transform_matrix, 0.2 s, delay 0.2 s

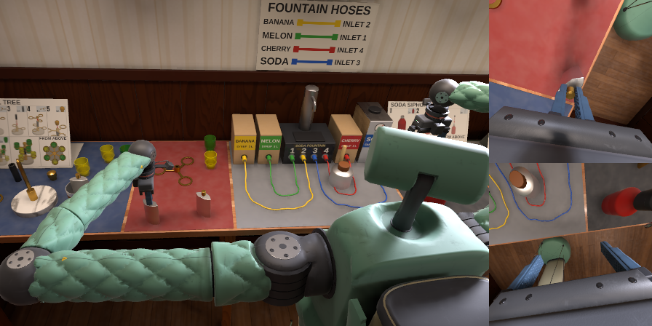R 510 -388 338, 0 0 -100, 0 -100 0, 110. L 587 575 115, 0 0 -100, -100 -3 0, 16. Base. Camera -377 442 1020, 77 -17 -61, -17 -98 5
right matrix: 1.000 0.000 -0.002 0.510 0.000 -1.000 0.000 -0.388 -0.002 0.000 -1.000 0.338; gripper: 0.110
left matrix: 0.028 -1.000 -0.001 0.587 -1.000 -0.028 -0.002 0.575 0.002 0.001 -1.000 0.115; gripper: 0.016
base: 0.000 0.000 0.000

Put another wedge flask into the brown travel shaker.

right matrix: 1.000 0.000 -0.002 0.510 0.000 -1.000 0.001 -0.387 -0.002 -0.001 -1.000 0.338
left matrix: 0.029 -1.000 0.000 0.587 -1.000 -0.029 -0.001 0.575 0.001 0.000 -1.000 0.129; gripper: 0.000
